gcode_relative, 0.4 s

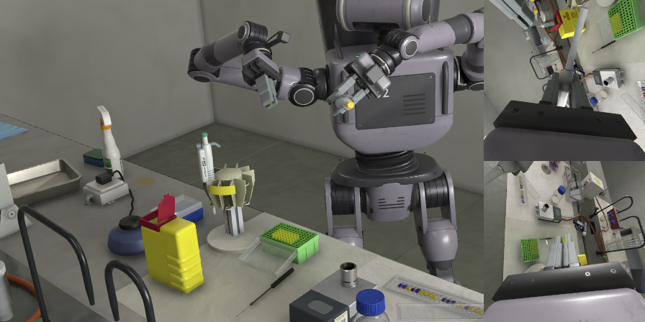R 480 -347 381, 82 13 -56, 54 -51 67, 6. L 533 -193 376, 42 -77 -48, 13 58 -81, 23. Camera 2086 -325 912, -92 -6 -39, -2 99 -10

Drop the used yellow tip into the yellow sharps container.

T1 G91 G1 X27.1 Y-64.9 Z-23.1 A-13.3 B7.9 C4.2 S0.3
T2 G91 G1 X-33.9 Y-0.4 Z-24.8 A12.5 B-6.1 C-10.4 S0.1
